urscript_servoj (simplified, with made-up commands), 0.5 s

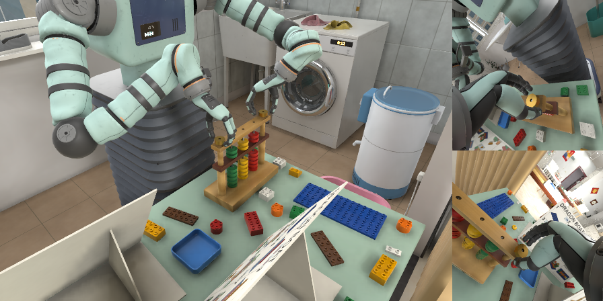R joints 33 32 -42 131 63 -131 109, 397 -109 933, -1 1 -100, 100 -1 -1, 36, tips 13 15 104, 20 64 105, 6 64 106. L joints 56 37 -48 93 137 -115 -42, 394 83 932, 1 0 -100, 76 64 0, 38, tips 13 -14 105, 20 -64 105, 6 -65 106. Torso joints 290. Base. Camera 832 -581 1320, -55 63 -55, 76 65 -3
right: servoj([0.5835, 0.5668, -0.7341, 2.2859, 1.0950, -2.2899, 1.9074])
right: rq_move(140)
right: set_thumb([0.013, 0.015, 0.104])
right: set_index([0.020, 0.064, 0.105])
right: set_middle([0.006, 0.064, 0.106])
left: servoj([0.9747, 0.6394, -0.8439, 1.6249, 2.3859, -1.9999, -0.7278])
left: rq_move(136)
left: set_thumb([0.013, -0.014, 0.105])
left: set_index([0.020, -0.064, 0.105])
left: set_middle([0.006, -0.065, 0.106])
set_torso([0.290])
set_base([0.000, 0.000, 0.0000])

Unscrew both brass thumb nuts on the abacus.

right: servoj([0.3802, 0.0573, -0.5536, 2.1648, 0.8348, -2.8318, 2.1610])
right: rq_move(139)
left: servoj([1.1106, 0.5449, -0.9813, 1.4704, 2.6271, -2.3249, -0.9477])
left: set_thumb([0.012, -0.014, 0.105])
set_base([0.000, 0.000, -0.0001])
